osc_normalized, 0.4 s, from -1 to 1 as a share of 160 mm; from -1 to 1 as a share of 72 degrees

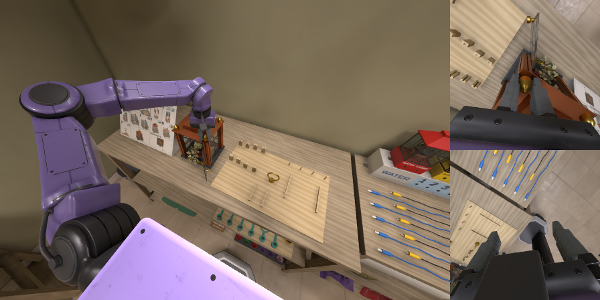R 462 -479 400, 0 0 -100, -71 -71 0, 94. L 501 317 225, 0 0 -100, -41 91 0, 23. Base. Head 26 50. Camera 119 34 692, 58 28 -77, 44 -90 0

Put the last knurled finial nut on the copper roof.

[0.000, 0.000, 0.000, 0.000, 0.000, 0.000, -1.00, 0.001, 0.000, -0.002, 0.000, 0.000, -0.104, 1.00, 0.000, 0.000, 0.000, 0.000, 0.000]
